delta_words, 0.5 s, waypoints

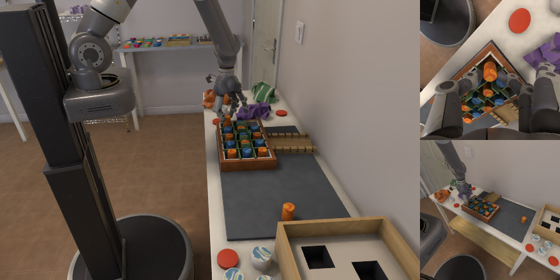R 51 527 1039, 0 100 0, 68 0 74, 27, tips 0 -26 175, 30 107 171, 0 25 178, -30 94 176. Camera 1453, -2 53 85, 100 4 0

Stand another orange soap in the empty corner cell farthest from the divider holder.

R left 1 down 19 near 1 tipaway 0 close 1t500499500i500501499m500501500r500500500
